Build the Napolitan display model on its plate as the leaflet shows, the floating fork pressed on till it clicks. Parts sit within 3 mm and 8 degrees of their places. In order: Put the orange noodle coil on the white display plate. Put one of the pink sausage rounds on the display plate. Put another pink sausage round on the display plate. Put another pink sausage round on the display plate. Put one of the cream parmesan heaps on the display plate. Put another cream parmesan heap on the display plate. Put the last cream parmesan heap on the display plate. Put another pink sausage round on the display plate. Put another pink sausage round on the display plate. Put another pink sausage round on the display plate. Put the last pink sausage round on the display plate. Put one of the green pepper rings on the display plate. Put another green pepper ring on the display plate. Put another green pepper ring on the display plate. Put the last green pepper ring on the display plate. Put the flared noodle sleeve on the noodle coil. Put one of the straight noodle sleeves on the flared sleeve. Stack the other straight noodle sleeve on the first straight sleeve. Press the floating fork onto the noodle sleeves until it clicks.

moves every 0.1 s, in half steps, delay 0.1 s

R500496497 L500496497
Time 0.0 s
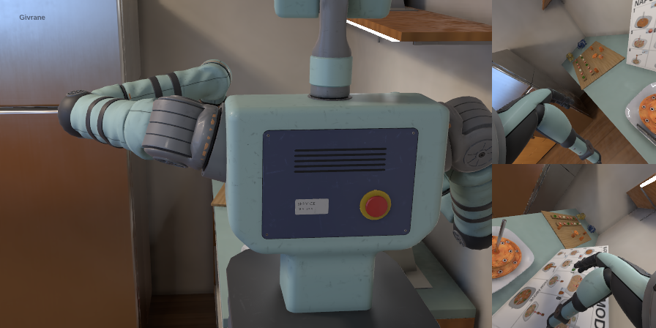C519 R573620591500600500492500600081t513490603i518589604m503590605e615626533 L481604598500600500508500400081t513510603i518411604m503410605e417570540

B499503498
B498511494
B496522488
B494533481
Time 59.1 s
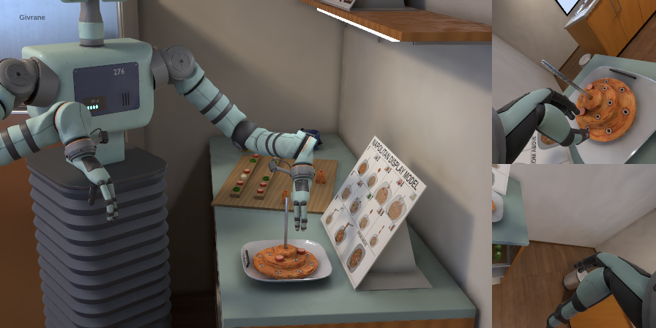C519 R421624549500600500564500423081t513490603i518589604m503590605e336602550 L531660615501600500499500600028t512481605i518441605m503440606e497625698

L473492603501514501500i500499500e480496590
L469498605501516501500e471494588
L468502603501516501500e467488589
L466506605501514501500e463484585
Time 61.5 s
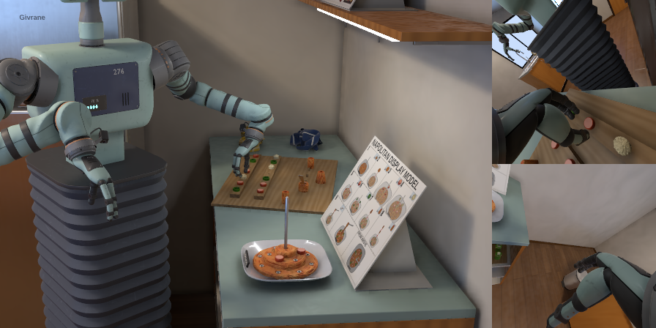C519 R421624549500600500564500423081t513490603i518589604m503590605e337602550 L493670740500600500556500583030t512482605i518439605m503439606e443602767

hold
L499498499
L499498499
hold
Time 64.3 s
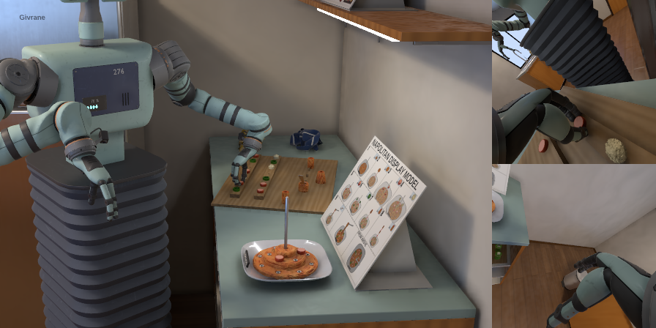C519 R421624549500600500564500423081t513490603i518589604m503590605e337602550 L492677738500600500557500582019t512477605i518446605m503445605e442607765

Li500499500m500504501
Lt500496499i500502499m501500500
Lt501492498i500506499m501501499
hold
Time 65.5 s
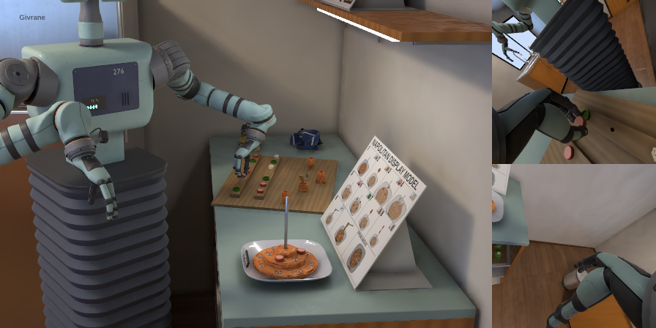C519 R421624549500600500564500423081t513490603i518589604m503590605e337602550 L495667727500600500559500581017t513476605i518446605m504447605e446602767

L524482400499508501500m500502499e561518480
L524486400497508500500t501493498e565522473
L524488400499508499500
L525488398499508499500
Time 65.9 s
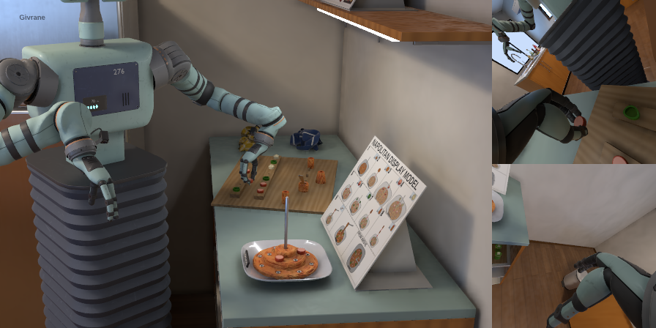C519 R421624549500600500564500423081t513490603i518589604m503590605e337602550 L501664704500600501564500577017t513476605i518446605m504447605e459606763

L527488400497508500500
L526488401497508500500e573524445
L524488400500508500500e570526439
L524488400499508499500
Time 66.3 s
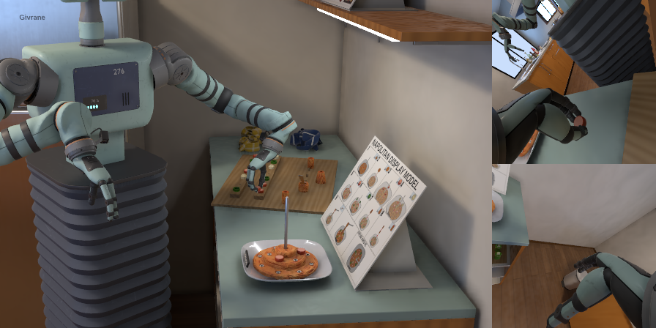C519 R421624549500600500564500423081t513490603i518589604m503590605e337602550 L506662682500600501569500572017t513476604i518446605m504447605e476610752

L524488400499508499500
L524486400497508500500
L524486400497508500500
L524488400499506499500e547518407
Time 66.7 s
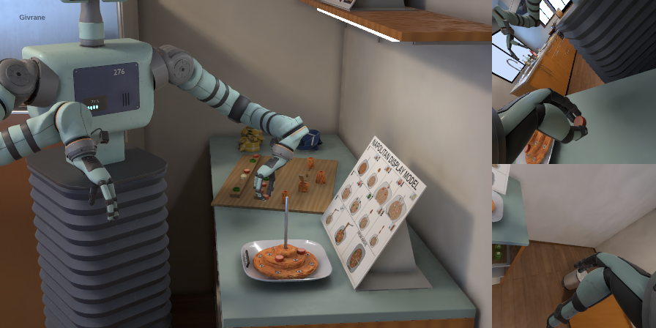C519 R421624549500600500564500423081t513490603i518589604m503590605e337602550 L512660659499600500574500568017t513476604i518446605m504447605e491614736

L523490399499506499500e540518401
L521490397499508499500e537510398
L520492399499508499500e531506395
L515494397499508499500e522504393
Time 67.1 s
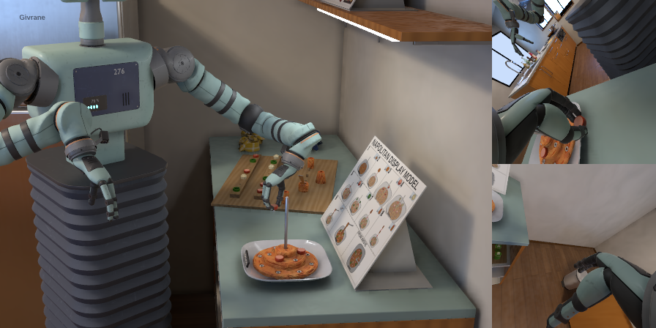C519 R421624549500600500564500423081t513490603i518589604m503590605e337602550 L517658637499600501577500563017t513476604i518446605m504447605e501616715

L507500401499508499500
L497506405499508499500
L491514418497506497500
L489522438497504497500
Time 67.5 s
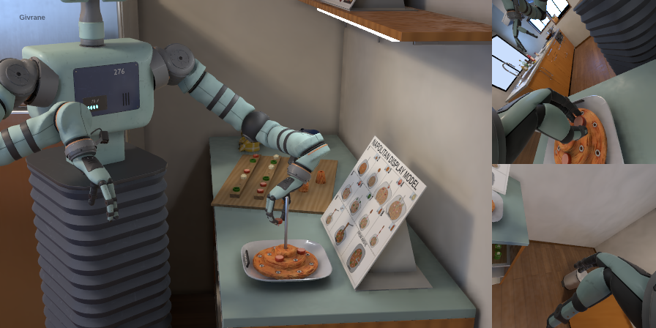C519 R421624549500600500564500423081t513490603i518589604m503590605e337602550 L518660615499600501581501559017t513476604i518446605m504447605e504617692

L491524459499504499500
L494522480
L495516493
Lt500495499
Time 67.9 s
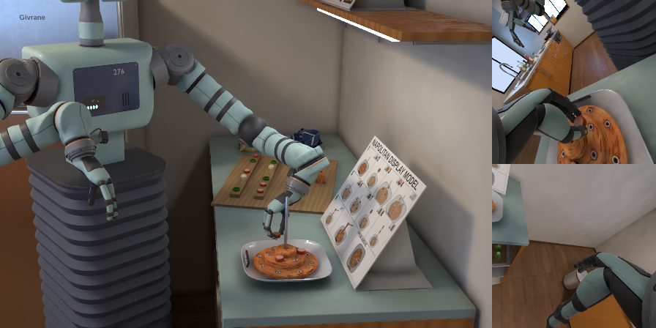C519 R421624549500600500564500423081t513490603i518589604m503590605e336602550 L517665607499600500582501557017t513476604i518446605m504447605e502618681

hold
hold
hold
hold
hold
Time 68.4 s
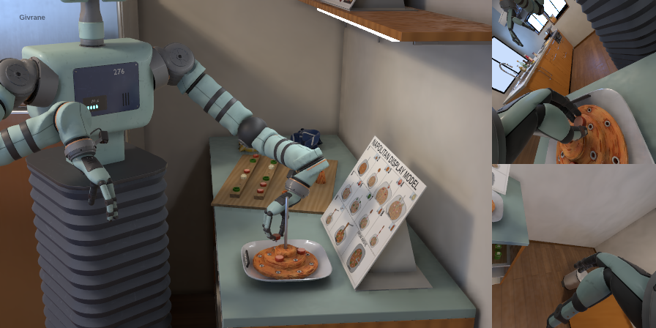C519 R421624549500600500564500423081t513490603i518589604m503590605e336602550 L517666607500600500582500557017t513476605i518446605m504447605e502618680

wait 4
L497496503
hold
hold
hold
L499506501
L497516503499500501500
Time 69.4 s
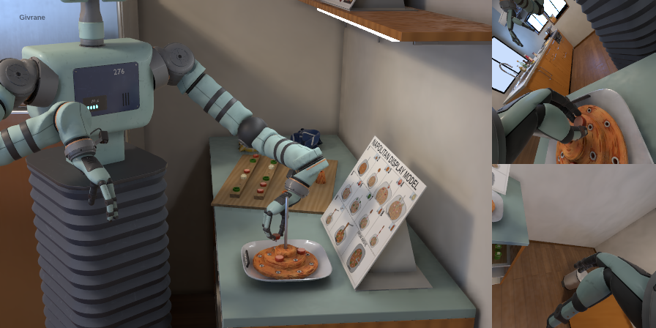C519 R421624549500600500564500423081t513490603i518589604m503590605e336602550 L517666607500600500582500557017t513476605i518446605m504447605e502618681

L497516503
L499512501
L499508501
L499506501
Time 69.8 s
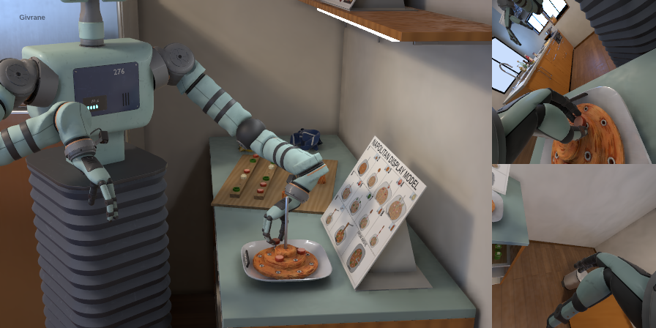C519 R421624549500600500564500423081t513490603i518589604m503590605e336602550 L517670607499600499582501557017t513476605i518446605m504447605e500619680

hold
L499498501
hold
hold
L499504501
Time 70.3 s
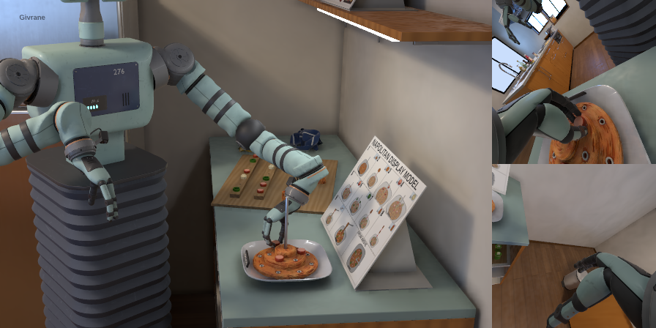C519 R421624549500600500564500423081t513490603i518589604m503590605e336602550 L517671607499600499582501557017t513476605i518446605m504447605e500620680

L499508501t501496499i500503499
Lt500499500i500501500m500501500
Lt500501500i500499500m500499500
Lt500501500i500498500m500498500
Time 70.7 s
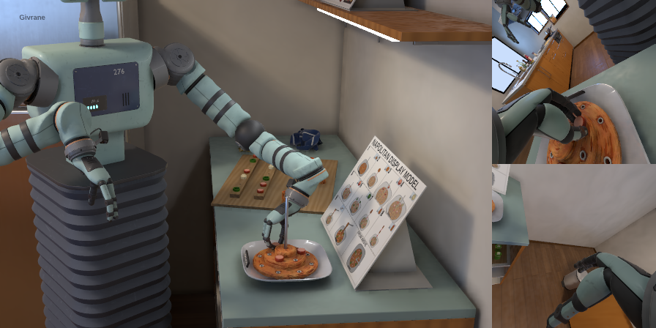C519 R421624549500600500564500423081t513490603i518589604m503590605e336602550 L517672607499600499582501557018t513477605i518446605m504447605e500620679

Lt500502500i500498500m500497500
Lt500502500i500497500m500497500
Lt500504500i500496500m500495500
hold
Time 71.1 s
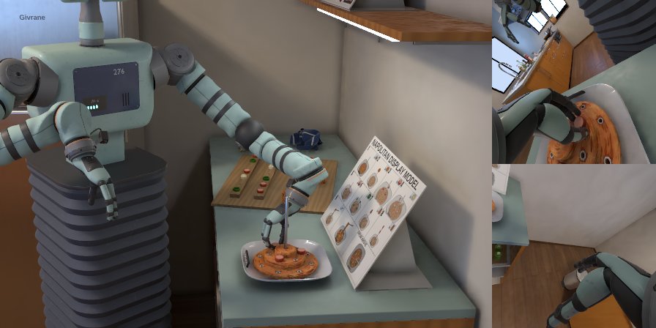C519 R421624549500600500564500423081t513490603i518589604m503590605e336602550 L517672607499600499582501557023t512479605i518443605m504444605e500620679

Lt500502500
Li499499500
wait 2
L499494501
L499480504
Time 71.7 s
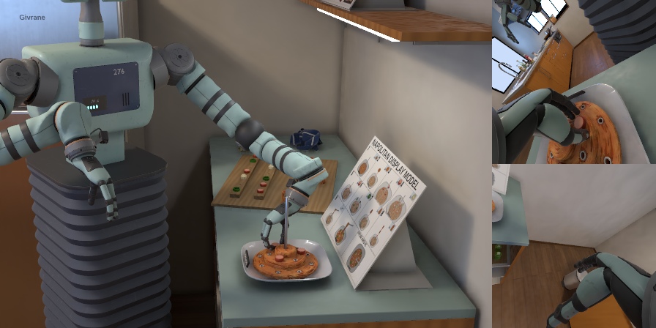C519 R421624549500600500564500423081t513490603i518589604m503590605e336602550 L517672607499600499582501557028t512481605i518441605m504440605e500620679

L496468513
L493464543500498500500
L489464574500494500500
L486474595500492500500
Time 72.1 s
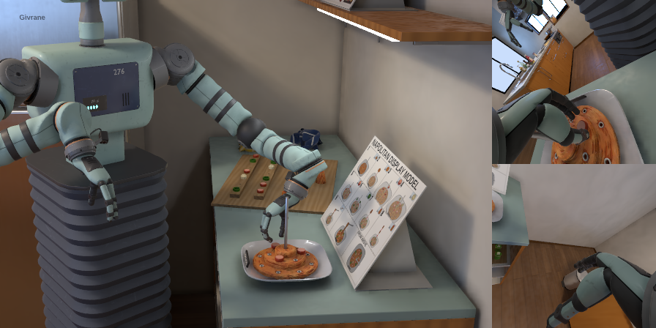C519 R421624548500600500564500423081t513490603i518589604m503590605e336602550 L516667612499600499582501558028t512481605i517440605m504440605e501620686

L483488607501494501500
L482496608500494503500e479502603
L483500607500492503500e470500600
L483500607501492501500e469492599
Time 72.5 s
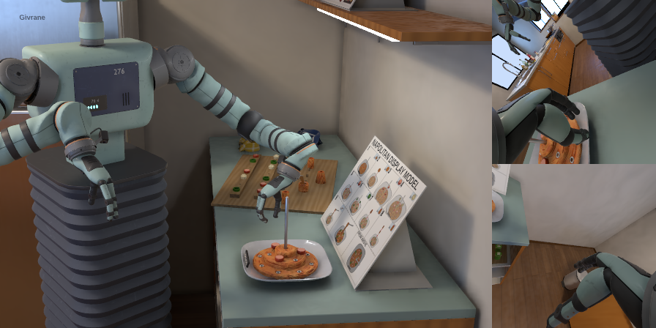C519 R421624549500600500564500423081t513490603i518589604m503590605e336602550 L513663634500600499578501562028t512481605i517440605m504440605e499620710

L483500607501494501500
L483502610501494501500
L483502610501492501500
L483502607501492501500e447478582
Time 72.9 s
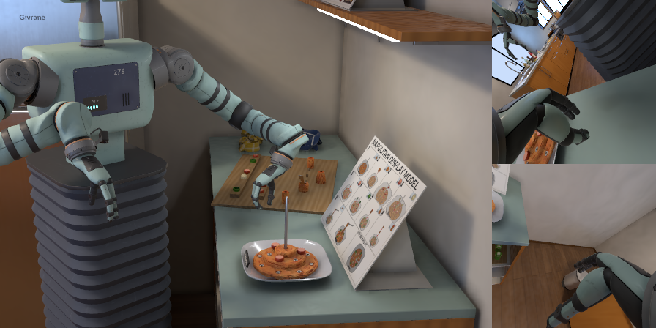C519 R421624549500600500564500423081t513490603i518589604m503590605e337602550 L510664657500600499575501567028t512481605i517440605m504440605e491617732

L482502608501494501500e442478575
L482502608501494501500
L483502607501492501500
L485502608501492499500
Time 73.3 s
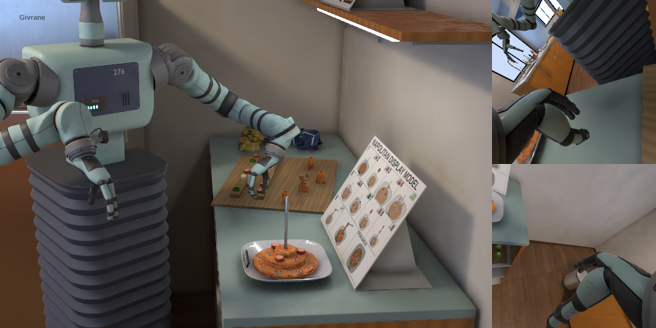C519 R421624549500600500564500423081t513490603i518589604m503590605e337602550 L506665684499600499570501571028t512481605i517440605m504440605e475610753

L485500608501494499500i500499500
L482500608501494501500e435476541
L482502608501492501500
L482502608503492500500
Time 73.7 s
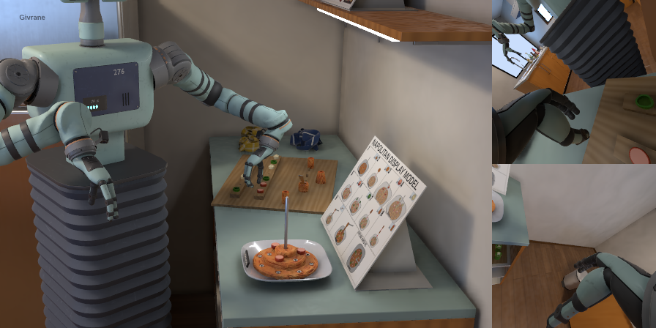C519 R421624549500600500564500423081t513490603i518589604m503590605e337602550 L503665705499600499566501575029t512481605i517440605m504440605e464605761

L483502607503492500500
L485502608501494499500
L483502607501494499500t500501500m500499500
L483504604501492501500
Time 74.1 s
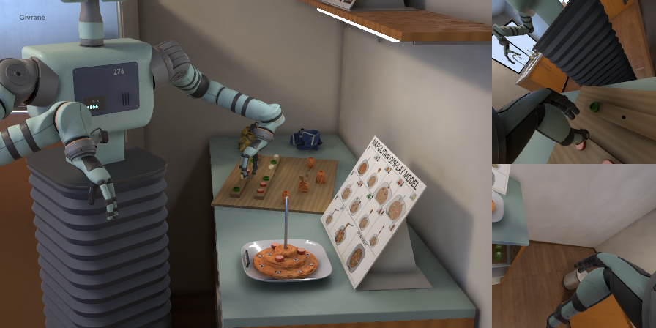C519 R421624549500600500564500423081t513490603i518589604m503590605e337602550 L500666728500600499562501579029t512481605i518440605m504440605e452600767

L484508600501492501500
L486510583503494500500
L490512564503496500500
L492514541
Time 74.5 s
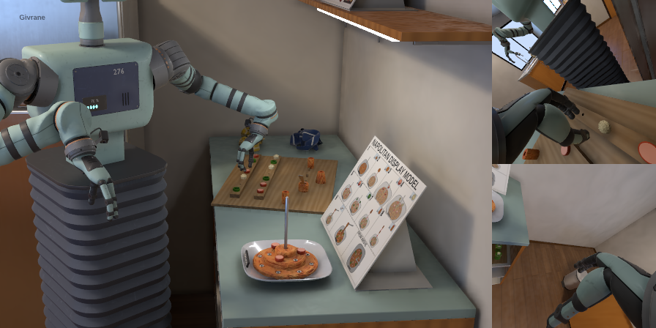C519 R421624549500600500564500423081t513490603i518589604m503590605e337602550 L497668749500600499558501582030t512482605i518440605m504439605e447597769

L494514521501498499500
L498508509
L499500501
hold
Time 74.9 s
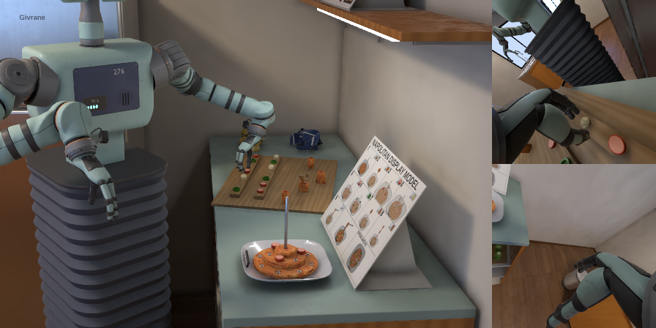C519 R421624549500600500564500423081t513490603i518589604m503590605e337602550 L496671756500600500556500583030t512482605i518440605m504439605e446598769

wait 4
L500498497
hold
hold
L500496500
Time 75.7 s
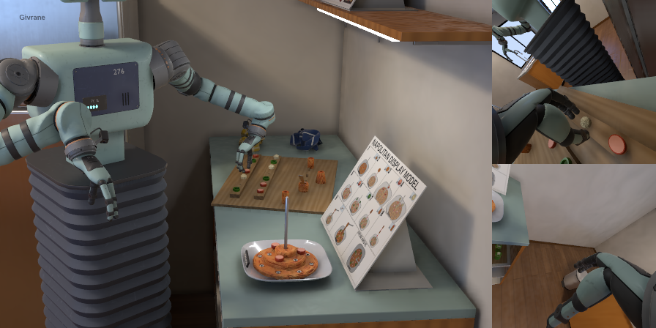C519 R421624549500600500564500423081t513490603i518589604m503590605e337602550 L496671756500600500556500583030t512482605i518440605m504439605e446598769

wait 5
L494506492
L491514486t501498500i500501500
L493520490m500501500e495524490
L494522495i500502500m500502500
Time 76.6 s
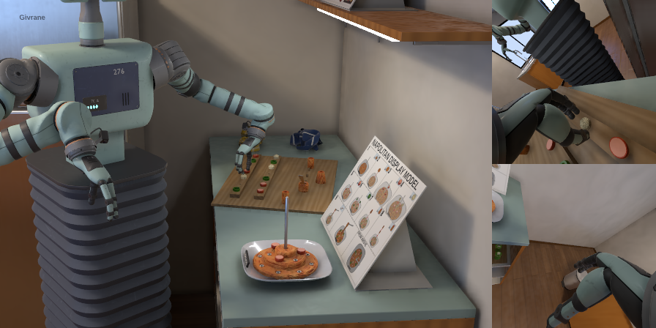C519 R421624549500600500564500423081t513490603i518589604m503590605e337602550 L495674754500600500556500583029t512481605i517440605m504439605e446601767

L497518497t500499500
L499510499
L500504500
hold
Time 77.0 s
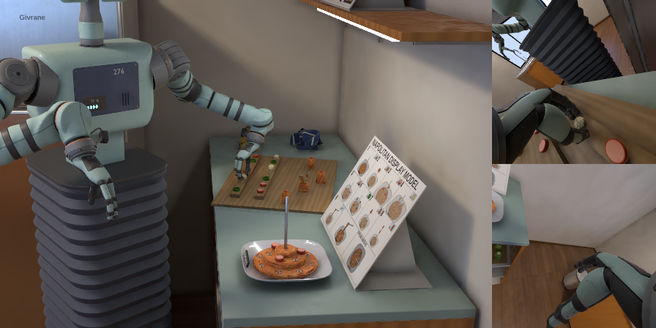C519 R421624549500600500564500423081t513490603i518589604m503590605e337602550 L495677754500600500556500583026t513480605i517441605m504441605e446604766

hold
Lt500497500i500503500m500503500
Lt500495500i500505500m500505500
Lm500505500
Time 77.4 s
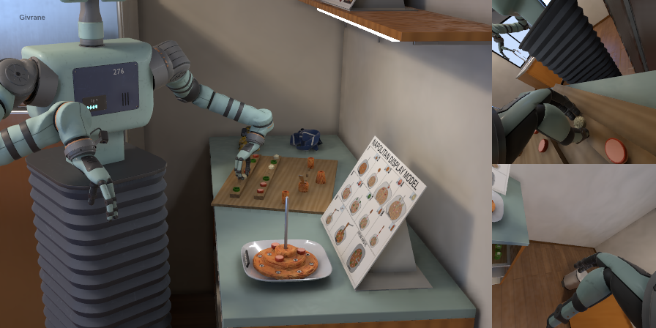C519 R421624549500600500564500423081t513490603i518589604m503590605e337602550 L495677754500600500556500583023t513479605i517443606m504443605e446604766

Lt500494500i500506500m500505500
Lt500494500i500506500m500505500
L499500499t500494500i500506500m500505500
Lt500498499i500501499
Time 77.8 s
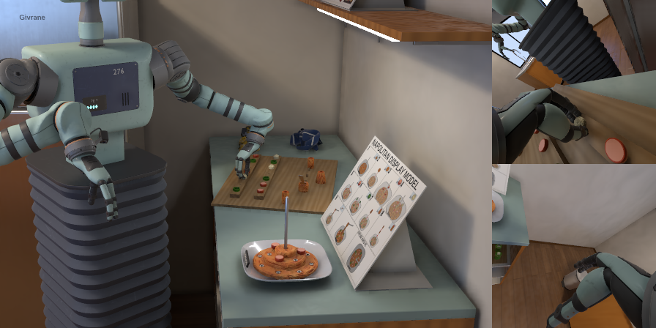C519 R421624549500600500564500423081t513490603i518589604m503590605e337602550 L495677754500600500556500583016t513477606i518448606m504448606e446604766

Lt500493498i500504499m500501499
L500498500
L500488500
L500476497
L499462483m500502499
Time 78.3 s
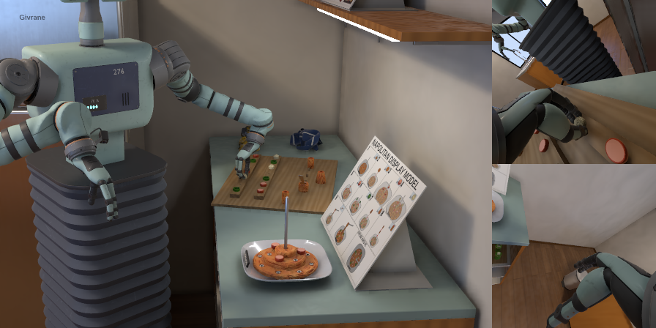C519 R421624549500600500564500423081t513490603i518589604m503590605e337602550 L495677754500600500556500583015t513476605i518448606m504448605e446603767

L503454464500496500500
L506458435499494501500
L509468408499492501500
L511478396500490500500
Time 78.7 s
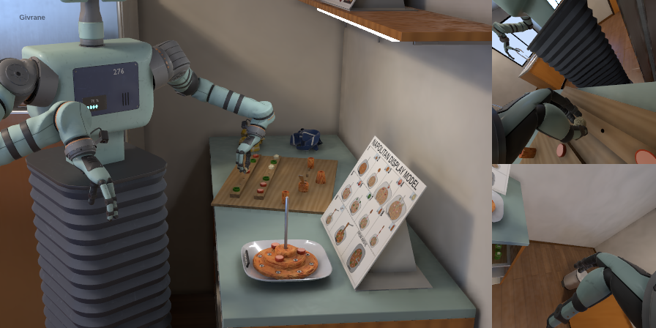C519 R421624549500600500564500423081t513490603i518589604m503590605e337602550 L496668745500600500554500584015t513476605i518448606m504448605e445598769

L512484392499488499500
L512488389497490500500e523526486
L512490389499490501500e530532482
L512492389499490501500
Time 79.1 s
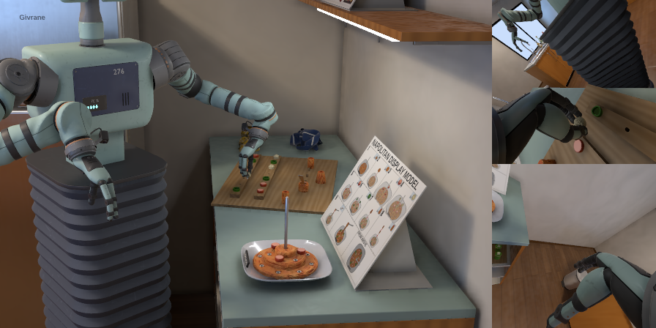C519 R421624549500600500564500423081t513490603i518589604m503590605e337602550 L499665719500600501547499588015t513476605i518448606m504448605e450603766

L512492392497490500500
L512490392499488499500
L512490389499488499500
L512490389499490499500e552540458
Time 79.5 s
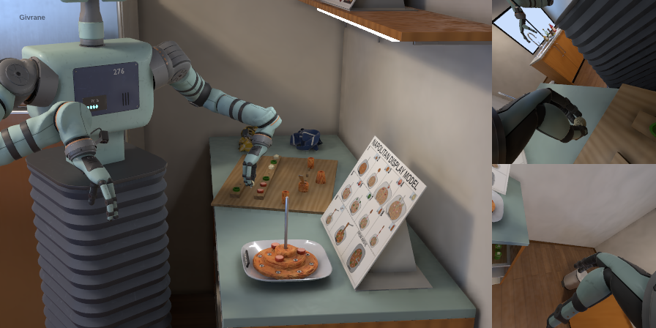C519 R421624549500600500564500423081t513490603i518589604m503590605e337602550 L501664695500600501539499592015t513475605i518448606m504448605e461609760

L511490391499490499500
L511492391497490500500
L514492390497490500500
L514490390499488499500e554538430
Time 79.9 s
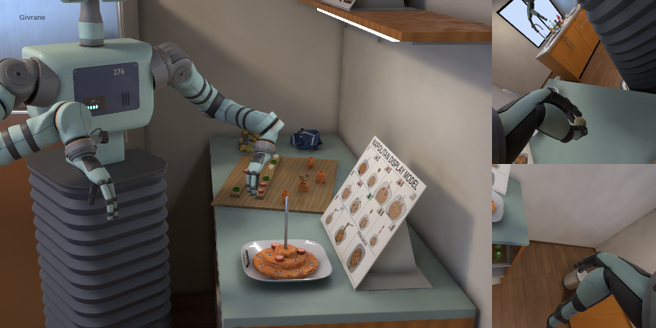C519 R421624549500600500564500423081t513490603i518589604m503590605e337602550 L504662673499600501533499594015t513475605i518448606m504448605e471615752

L512490392499488499500e549538423
L511490391499490499500e548534419
L511490391499490499500e544530413
L511490391499490499500e540526409
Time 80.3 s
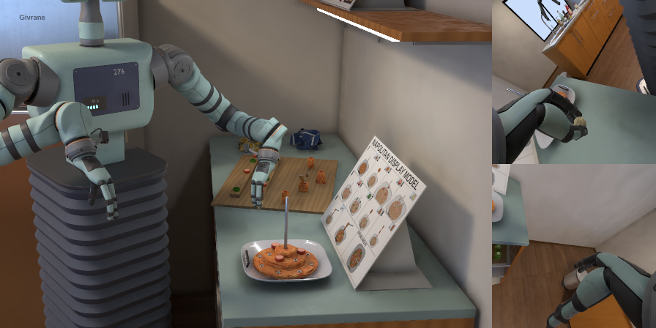C519 R421624549500600500564500423081t513490603i518589604m503590605e337602550 L507661649499600501526499597015t513475605i518448606m504448605e483623735

L511490391499490499500e534522404
L512490392499488499500t502494498i499504498e527520400
L512492392499488499500
L511498393499490499500
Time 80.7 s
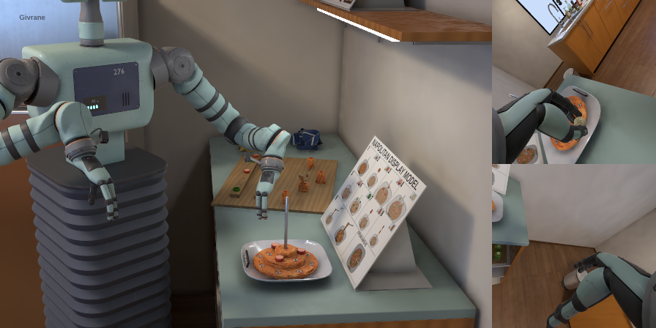C519 R421624549500600500564500423081t513490603i518589604m503590605e337602550 L509660625499600501518499598015t513475605i518448606m504448605e491627714

L510504400499492499500
L508512418499492499500
L505518439499494499500
L501520463499496499500t500494499
